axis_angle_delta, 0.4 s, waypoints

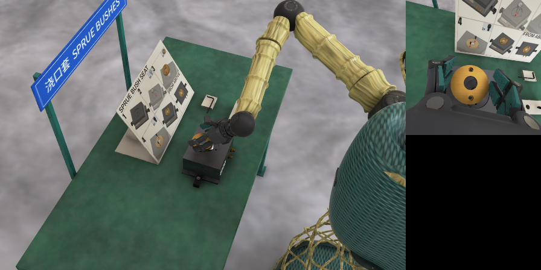R 690 -89 166, 67 -13 -73, -19 -98 0, 80. Camera 392 901 1477, 17 -60 -78, -95 -31 2

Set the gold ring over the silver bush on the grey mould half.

position: -2.1 -2.7 -2.4; rotation: -0.05 -0.22 -0.97 3.6; gripper: 7.0
